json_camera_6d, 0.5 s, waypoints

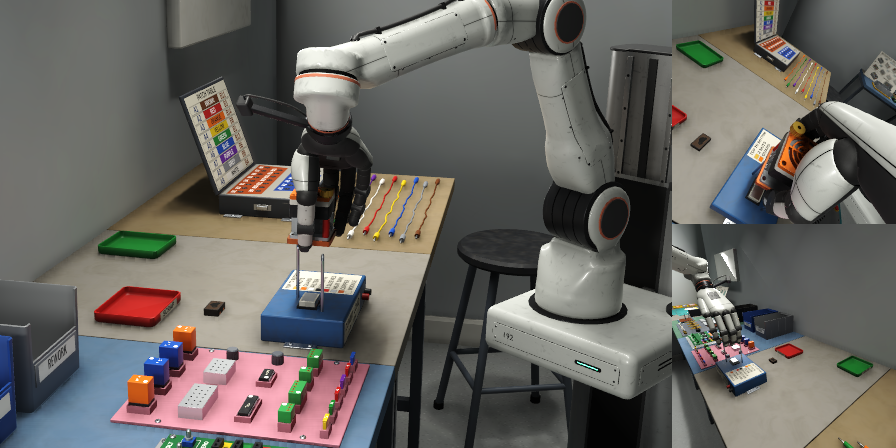R -39 10 1495, -11 95 30, 15 -28 95, 60, tips 22 27 176, 30 108 178, 6 108 178, -18 107 173, -39 106 155. Base. Camera 1434, 1 -96 -29
{"arm": {"position": [-0.039, 0.010, 1.495], "rotation": [-0.983, -0.148, 0.112, 0.150, -0.279, 0.948], "gripper": 0.060, "thumb": [0.022, 0.027, 0.176], "index": [0.030, 0.108, 0.178], "middle": [0.006, 0.108, 0.178], "ring": [-0.018, 0.107, 0.173], "little": [-0.039, 0.106, 0.155]}, "base": [0.000, 0.000, 0.000]}

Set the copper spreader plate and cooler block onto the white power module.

{"arm": {"position": [-0.044, 0.017, 1.492], "rotation": [-0.978, -0.159, 0.137, 0.177, -0.272, 0.946], "gripper": 0.045, "thumb": [0.022, 0.058, 0.169], "index": [0.029, 0.090, 0.175], "middle": [0.006, 0.098, 0.176], "ring": [-0.017, 0.102, 0.172], "little": [-0.039, 0.106, 0.155]}, "base": [0.000, 0.000, 0.000]}
